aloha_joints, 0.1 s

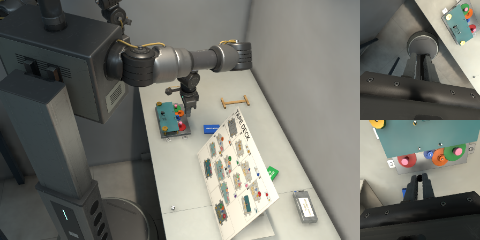R joints 75 42 -115 110 -59 -22 28, 405 -297 76, 1 0 -100, 81 59 1, 12. L joints 109 -2 -105 119 -67 10 10, 372 4 314, 0 0 -100, -34 -94 0, 19. Torso joints 930. Base. Camera -689 -696 1231, 65 26 -72, 38 -93 1
[1.909, -0.031, -1.834, 2.075, -1.172, 0.172, 0.178, 0.17, 1.315, 0.741, -2.015, 1.920, -1.035, -0.389, 0.482, 0.11, 0.930, 0.000, 0.000, 0.000]

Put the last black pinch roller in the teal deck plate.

[1.909, -0.031, -1.834, 2.076, -1.172, 0.171, 0.178, 0.17, 1.284, 0.628, -2.002, 2.008, -1.099, -0.459, 0.668, 0.00, 0.930, 0.000, 0.000, 0.000]
